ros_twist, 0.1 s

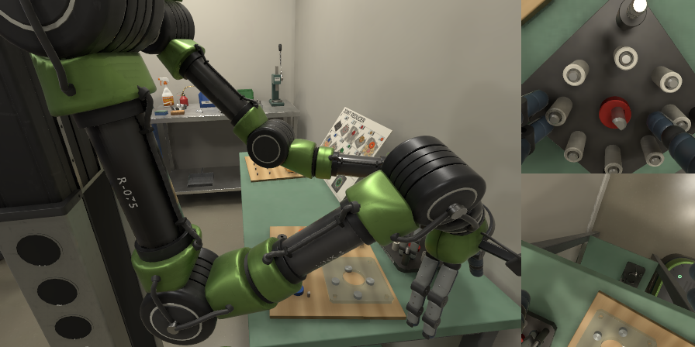R 511 -282 173, 17 -2 -98, -91 -38 -15, 126, tips 0 -75 146, 12 74 147, -12 74 147. L 672 -14 41, 0 0 -100, 77 63 1, 79, tips 0 41 147, 12 -57 146, -12 -53 147. Base. Camera 191 -540 515, 13 90 -41, 99 -16 -3

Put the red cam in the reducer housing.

right_twist: {linear: {x: 0.004, y: 0.001, z: -0.002}, angular: {x: 0.00, y: 0.00, z: 0.00}}
right_gripper: {position: 0.126}
right_thumb: {thumb_x: 0.000, thumb_y: 0.000, thumb_z: 0.000}
right_index: {index_x: 0.000, index_y: 0.000, index_z: 0.000}
right_middle: {middle_x: 0.000, middle_y: 0.000, middle_z: 0.000}
left_twist: {linear: {x: 0.002, y: -0.001, z: 0.053}, angular: {x: 0.00, y: 0.00, z: 0.00}}
left_gripper: {position: 0.126}
left_thumb: {thumb_x: 0.000, thumb_y: 0.000, thumb_z: 0.000}
left_index: {index_x: 0.000, index_y: 0.000, index_z: 0.000}
left_middle: {middle_x: 0.000, middle_y: -0.010, middle_z: 0.000}
cmd_vel: {linear: {x: 0.000, y: 0.000}, angular: {z: 0.00}}
